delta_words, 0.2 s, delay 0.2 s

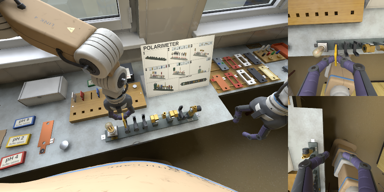R 350 432 159, 0 100 -1, 24 -1 -97, 35, tips 0 -26 146, 0 25 147. L -86 465 213, 0 100 -1, 97 1 24, 0, tips 0 8 145, 0 -8 146. Base. Head 5 56. Camera 644, 0 83 56, 100 0 0

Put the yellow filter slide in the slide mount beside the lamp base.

R right 0 open 1t500500500i500500500 L right 3 down 4 near 2 ccw 1 tipleft 2t500488494i500518491
